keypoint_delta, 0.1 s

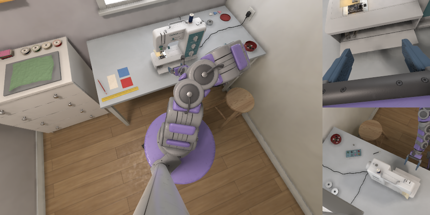R 109 793 639, -27 61 74, 94 -1 35, 94. Base. Head -40 69. Camera 907, 0 93 36, 100 0 0

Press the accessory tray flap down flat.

R502494493500499499499500500 B500500500
